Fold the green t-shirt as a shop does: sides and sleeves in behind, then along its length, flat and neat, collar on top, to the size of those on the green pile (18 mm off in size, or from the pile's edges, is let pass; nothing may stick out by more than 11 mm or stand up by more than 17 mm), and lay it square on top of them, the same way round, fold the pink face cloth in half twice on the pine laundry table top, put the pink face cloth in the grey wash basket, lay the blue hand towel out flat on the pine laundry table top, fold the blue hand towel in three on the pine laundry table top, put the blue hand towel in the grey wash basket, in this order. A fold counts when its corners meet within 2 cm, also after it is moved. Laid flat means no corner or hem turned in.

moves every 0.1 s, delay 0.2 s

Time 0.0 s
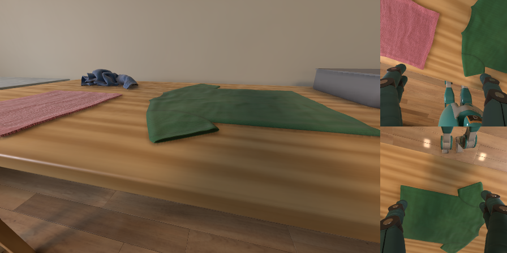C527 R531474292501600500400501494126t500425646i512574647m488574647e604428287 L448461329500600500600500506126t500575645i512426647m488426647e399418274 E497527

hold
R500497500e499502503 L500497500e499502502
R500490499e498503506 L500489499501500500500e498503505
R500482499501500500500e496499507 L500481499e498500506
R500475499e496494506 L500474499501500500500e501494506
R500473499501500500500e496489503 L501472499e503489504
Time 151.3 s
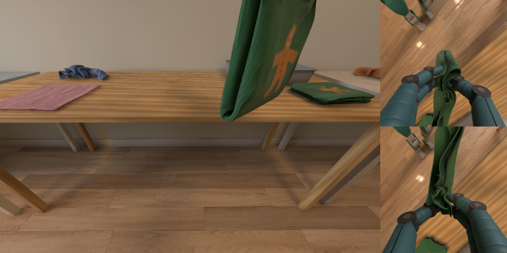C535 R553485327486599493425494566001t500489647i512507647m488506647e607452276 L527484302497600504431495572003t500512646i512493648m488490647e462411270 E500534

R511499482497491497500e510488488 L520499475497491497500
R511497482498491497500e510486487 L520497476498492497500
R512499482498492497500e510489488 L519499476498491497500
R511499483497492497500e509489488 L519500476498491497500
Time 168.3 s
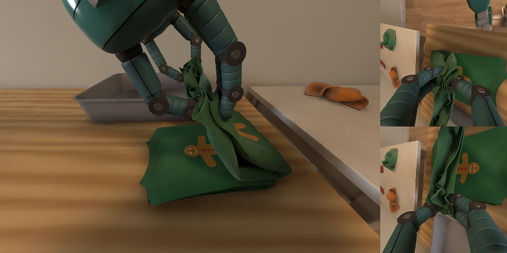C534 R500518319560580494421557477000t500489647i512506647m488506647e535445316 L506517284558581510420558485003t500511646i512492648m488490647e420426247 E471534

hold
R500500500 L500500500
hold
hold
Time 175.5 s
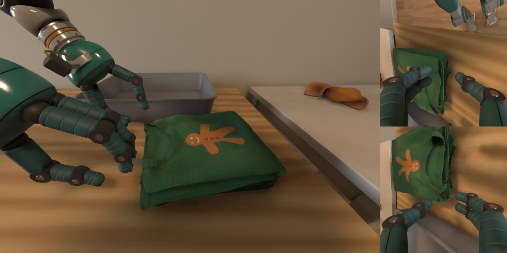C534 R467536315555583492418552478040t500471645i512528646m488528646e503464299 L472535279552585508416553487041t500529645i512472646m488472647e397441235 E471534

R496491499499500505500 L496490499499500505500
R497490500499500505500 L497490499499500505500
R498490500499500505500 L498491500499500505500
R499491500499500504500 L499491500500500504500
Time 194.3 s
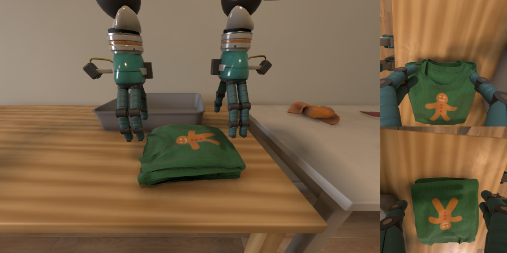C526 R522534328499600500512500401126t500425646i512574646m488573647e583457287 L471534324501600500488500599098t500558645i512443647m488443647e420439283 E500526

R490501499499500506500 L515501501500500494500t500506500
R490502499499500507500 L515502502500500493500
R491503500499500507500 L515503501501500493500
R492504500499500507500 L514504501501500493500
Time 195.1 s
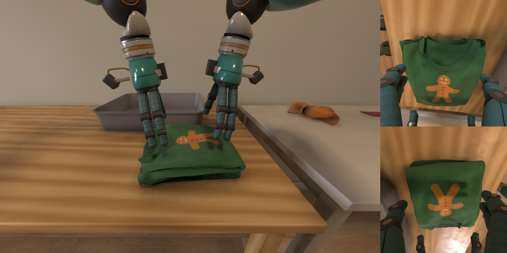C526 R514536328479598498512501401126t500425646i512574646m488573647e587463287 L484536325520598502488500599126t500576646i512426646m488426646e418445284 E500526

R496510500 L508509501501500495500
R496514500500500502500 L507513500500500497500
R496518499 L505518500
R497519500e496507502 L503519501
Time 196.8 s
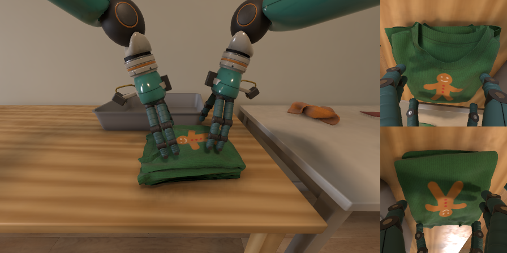C526 R513537328471596497512501401126t500425646i512574646m488573647e589466286 L486538325529596504488500599126t500575646i512426646m488426646e416447284 E500526

R517481502e511487494 L483481497
R516485502 L484485498
R513490502 L487489499
R508496501 L492496499
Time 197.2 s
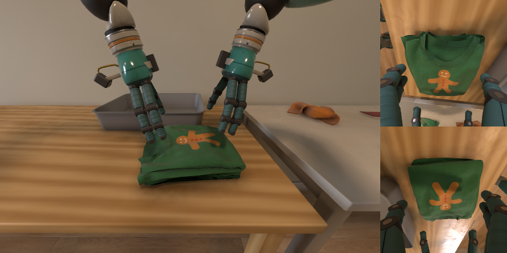C526 R519530329471596497512501401126t500425646i512574646m488573647e594461283 L480530324529596504488500599126t500576646i512426646m488426646e409442280 E500526

hold
hold
hold
R498502500t500508500i500491500m500492500 L503501501t500491500i500509500m500509500
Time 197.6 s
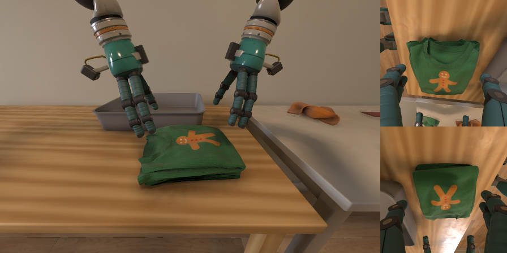C526 R522528329471596497512500401126t500425646i512574646m488573647e596461283 L477528324529596503488500599126t500576646i512426646m488426646e407442279 E500526

R495503500t500512500i500487500m500488500 L506502501t500488500i500513500m500512500
R493505500t500511500i500488500 L509504501t500489500i500512500m500512500
R491507500t500509500i500489500m500490500 L512506502t500491500i500511500m500511500
R489509500t500507500i500495500m500490500 L514508503t500493500i500505500m500510500
R488510500t500506500i500495500m500496500 L515509503t500494500i500505500m500504500
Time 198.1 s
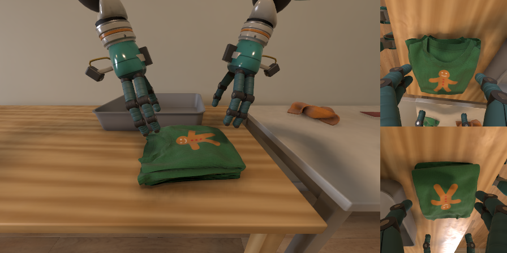C526 R519530329471596497512500401106t500438646i512560647m488561647e593462284 L481530324529596503488500599106t500563646i512440647m488440647e411443280 E500526

R489511500t500506500i500496500m500497500 L514509502t500494499i500504500m500504500
R491512500t500497500i500498500 L512510502t500503500i500503500
R492512500t500500501i500495500m500495500 L510511502t500499500i500506500m500506500
R494512500t500502499i500498500m500498499 L508512501t500498500i500502500m500501500
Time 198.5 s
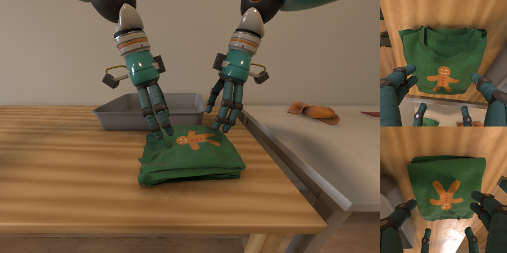C526 R515534329471596497512500401094t500444646i512555647m488556647e590465286 L486533325529596503488500599094t500556646i512445647m488445647e416445283 E500526

R496512500t500503500i500497500m500499500 L506512501t500496500i500502500m500502500
R497513500t500508499i500495500m500496500 L504513500t500492500i500505500m500505500
R498513500t500501500i500499500m500499500e496504502 L503514500t500499500i500499500m500499500
R498514500i500502500m500501500 L503515500
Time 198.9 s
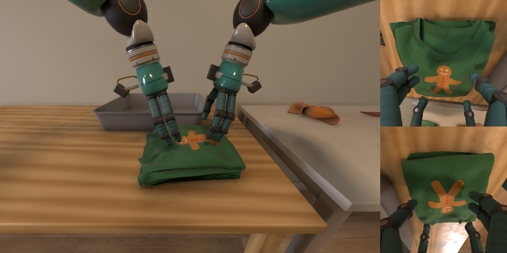C526 R512540329471596497512500401091t500445646i512552647m488553647e588468286 L489539326529596503488500599090t500555646i512448647m488448647e419449285 E500526

R498514500t500498500i500503500m500502500 L502515501
R498515500 L502516501
R499514500 L502515500
R499512500 L501513500
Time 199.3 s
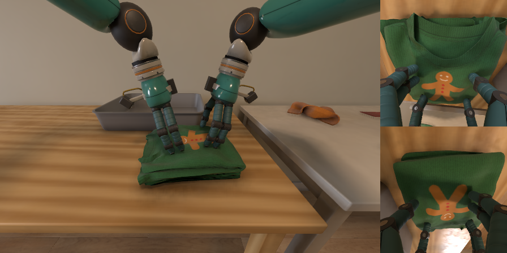C526 R511546329471596497512500401089t500446646i512552647m488553647e586471287 L491545326529596503488500599089t500554646i512448647m488448647e421453287 E500526

R500509500 L500510500
R500507500i500501500 L500509499
R500504500 L500506500
Lt500501499i500499500
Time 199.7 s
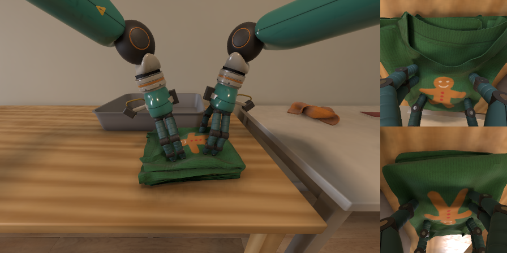C526 R511551329471596497512500401089t500446646i512552647m488553647e586473287 L491550326529596503488500599089t500554646i512448647m488448647e422455288 E500526

hold
Rt500499499 Lm500499500
Ri500502500 L500500499
R501494501 L500494499
R501486501 L499486500i500498500m500499499
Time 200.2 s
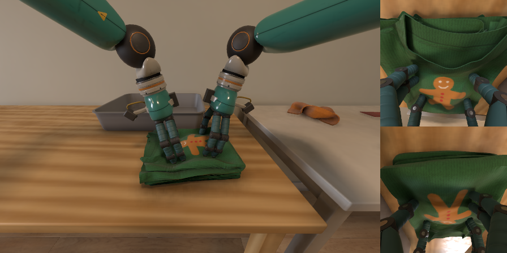C526 R511551329471596497512500401089t500446645i512552647m488553647e586474287 L491551326529596503488500599089t500554645i512448647m488447647e422456288 E500526

R501479500 L498478500e496483496
R502475500e504483499 L496473499i500499500
R504474500t500500501i500499500 L492472499
R506474500 L489474498t500500501i500501500m500500501
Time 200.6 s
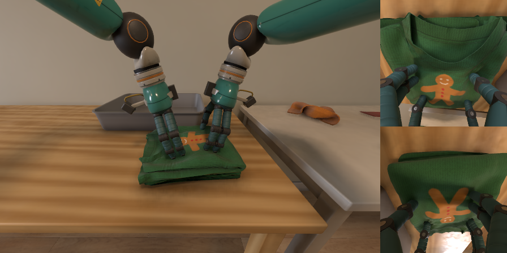C526 R511544329471596497512500401091t500445645i512554647m488553647e587468287 L490543326529596503488500599091t500554645i512446647m488447646e420449286 E500526

R509476499 L485477497
R512476499 L482478497
R511480499 L482483497m500501500
R509486499 L485488498
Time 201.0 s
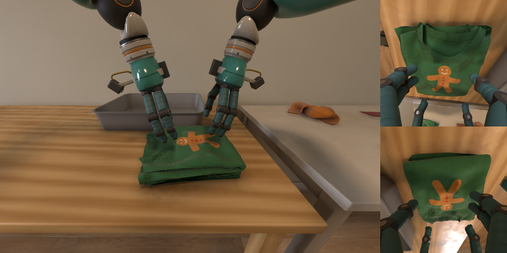C526 R516532329471596497512501401090t500445646i512553647m488553647e591463285 L484531325529596504488500599091t500555646i512447647m488446647e413443282 E500526

R505494500 L491494499
hold
hold
hold
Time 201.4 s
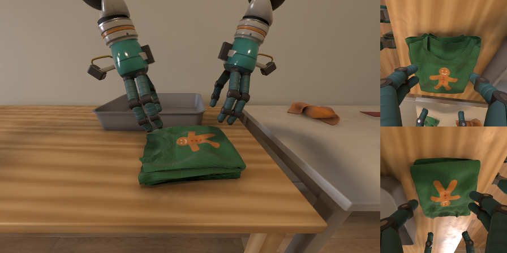C526 R518528328471596497512500401090t500445646i512553647m488553647e593461284 L479528324529596503488500599090t500555646i512447647m488447647e409441280 E500526

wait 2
R500500500 B500502500
B500503500
B500504500
B500505499
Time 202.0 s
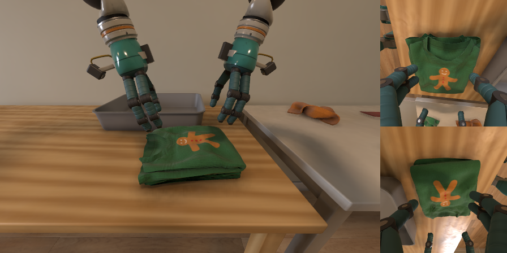C526 R518528328471596497512500401090t500445646i512553647m488553647e593461284 L479528324529596503488500599090t500555646i512447647m488447647e409441280 E500526

B499506499
B499507499
B499509499
B499510499
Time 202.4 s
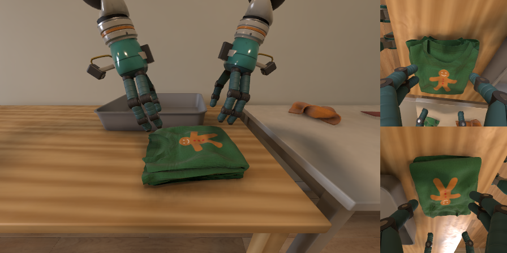C526 R518528328471596497512500401090t500445646i512553647m488553647e593461284 L479528324529596503488500599090t500555646i512447647m488447647e409441280 E500526

B499511498
B499512498
B499513498
B499514499
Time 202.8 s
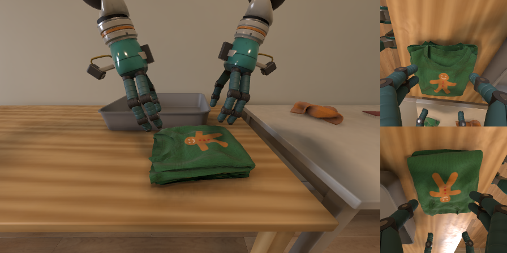C526 R518528328471596497512500401090t500445646i512553647m488553647e593461284 L479528324529596503488500599090t500555646i512447647m488447647e409441280 E500526

B499515498
B499516498
B498517498
B498518498
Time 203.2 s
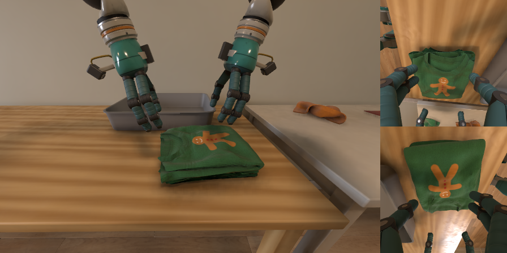C526 R518528328471596497512500401090t500445646i512553647m488553647e592461284 L479528324529596503488500599090t500555646i512447647m488447647e409441280 E500526

L500500499 B498519497
B499520497
B499522497
B498523497
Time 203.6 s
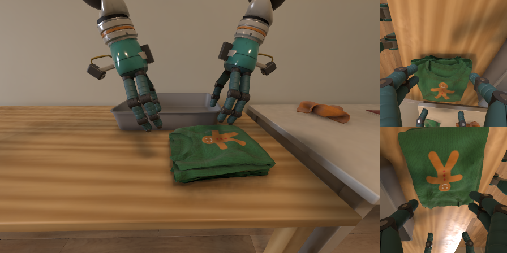C526 R518528328471596497512500401090t500445646i512553647m488553647e593461284 L480528324529596503488500599090t500555646i512447647m488447647e409441280 E500526

B497523497
B498524497
B498525497
B498526497
